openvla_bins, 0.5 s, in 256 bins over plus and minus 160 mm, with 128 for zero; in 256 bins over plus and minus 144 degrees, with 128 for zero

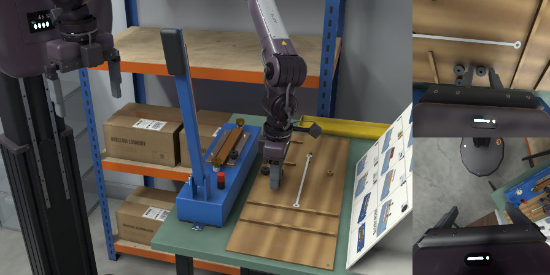R -221 -70 914, 3 89 46, 72 -34 60, 110. L 174 105 1209, 3 89 46, -31 45 -84, 34. Base. Camera 676, -3 -89 -46

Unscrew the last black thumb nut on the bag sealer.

128 128 128 128 128 128 255 126 83 105 129 153 141 80 128 128 128
